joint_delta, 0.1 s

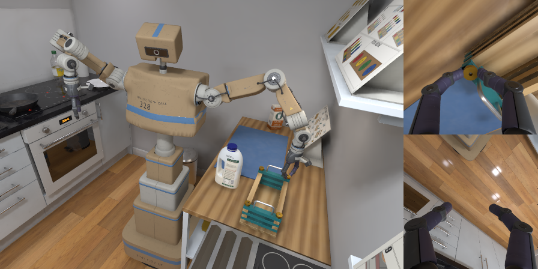R joints 150 46 -118 124 -84 42 123, 294 -311 331, 1 0 -100, 80 61 0, 62, tips 0 -40 146, 0 39 147. L joints 12 120 -73 88 -31 32 -138, 85 710 128, -1 0 -100, 77 -64 0, 19, tips 0 18 146, 0 -18 146. Torso joints 538. Base. Camera 1076 544 837, -83 -24 -50, -32 94 7

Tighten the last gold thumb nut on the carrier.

Rt500500500i500500500 L466510491508558507348485t500489495i500517494 B500500500
